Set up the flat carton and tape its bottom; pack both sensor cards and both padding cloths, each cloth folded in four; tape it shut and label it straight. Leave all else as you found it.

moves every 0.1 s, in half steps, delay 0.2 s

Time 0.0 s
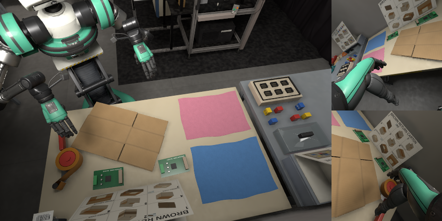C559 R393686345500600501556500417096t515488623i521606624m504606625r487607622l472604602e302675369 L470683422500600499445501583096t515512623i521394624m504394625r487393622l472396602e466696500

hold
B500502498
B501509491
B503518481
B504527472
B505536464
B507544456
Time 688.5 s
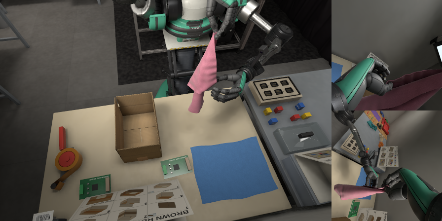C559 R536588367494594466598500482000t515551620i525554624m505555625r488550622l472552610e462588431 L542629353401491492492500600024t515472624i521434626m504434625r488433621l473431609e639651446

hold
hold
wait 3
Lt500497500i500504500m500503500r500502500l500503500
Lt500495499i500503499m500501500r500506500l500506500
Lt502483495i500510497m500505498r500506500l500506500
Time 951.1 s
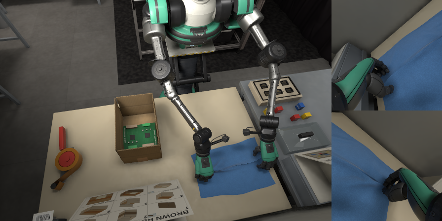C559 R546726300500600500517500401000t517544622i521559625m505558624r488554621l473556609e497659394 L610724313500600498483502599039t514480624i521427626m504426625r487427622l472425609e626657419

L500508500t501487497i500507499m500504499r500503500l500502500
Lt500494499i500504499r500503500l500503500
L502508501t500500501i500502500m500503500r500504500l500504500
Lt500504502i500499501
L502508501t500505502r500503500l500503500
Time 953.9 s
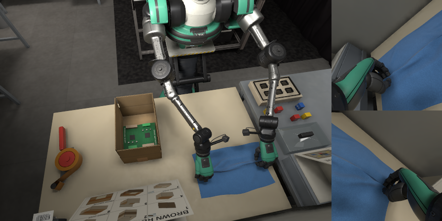C559 R546726300500600500517500401000t517544622i521559625m505558624r488554621l473556609e497659394 L610725313500600497483503598006t516461621i521441624m504440624r487441622l472439609e626657419

Lt499510503i500495502m500496502r500494500l500494500
Lt499511503i500494502m500495502r500493500l500493500
L503510503i500496502m500497502r500497500l500497500
L503510503t500509503m500497501
Lt500505502i500499501m500500501r500502500l500502500
hold
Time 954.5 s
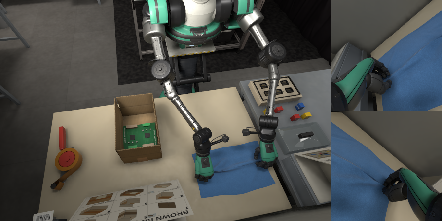C559 R546726300500600500517500401000t517544622i521559625m505558624r488554621l473556609e497659394 L610724313500600497483503598014t515466623i521437625m504437625r487435622l473433610e626657419

Lt500499500i500502499m500501499r500505500l500505500
L503510503t501491497i500506498m500503498r500507500l500507500
Lt502484495i500510497m500505498
Lt503476491i500513496m500507498
Lt504472486i499515494m500508497
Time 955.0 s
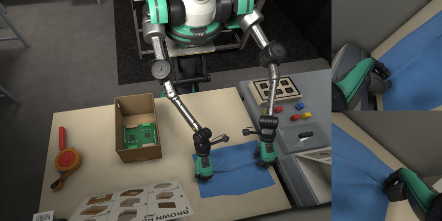C559 R546726300500600500517500401000t517544622i521559625m505558624r488554621l473556609e497659394 L610725313500600497483502599009t515463623i521441624m504439624r487441622l473440610e626657419

Lt503474486i499516494m501507498r500501500
L502508501t503474486i499517493m501506498r500502500l500501500
L502510501t504477487l500502500
Lt503479490i498516494r500502500l500503500
Lt502484492i498514495m500504499r500502500
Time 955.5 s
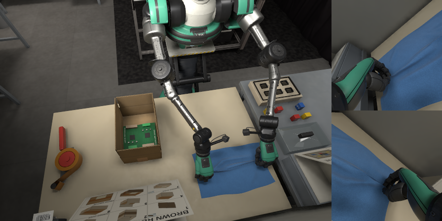C559 R546726300500600500517500401000t517544622i521559625m505558624r488554621l473556609e497659394 L610725313500600497483503598000t516454620i522443624m505445623r487444622l473442610e626657419

Lt504476487i498519493m500506498
Lt505474484i499520491m500507497r500502500l500501500
L502510501t505473484i498521491m500508497l500501500
hold
Ll500501500
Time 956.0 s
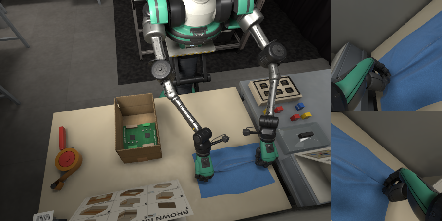C559 R546726300500600500517500401000t517544622i521559625m505558624r488554621l473556609e497659394 L610725313500600497483503598000t515454621i522444625m504446623r487447622l473445610e626657419

Lt504473484r500501500l500501500
Lm501508497
Ll500501500
Lt505473484
Li495520491
Lr500501500
Lt505472484m500509496l500501500
hold
R500500500 L502506501t505472483
R500492500 L502500501t505471483i496521490r500501500l500501500
R500482500 L502488501
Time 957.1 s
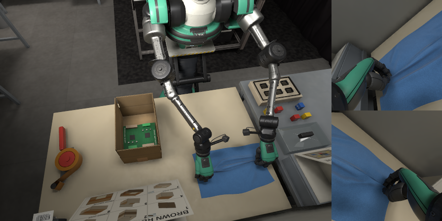C559 R546726300500600500517500401000t517544622i521559625m505558624r488554621l473556609e497659394 L610724313500600497483503598000t515453621i524445625m504446624r487449622l473447610e626657419

R501470498 L504476501
R500464500 L503466500501500498500
R499464502 L502464501
R497466503 L502464501503500500500
R499466504 L502466501
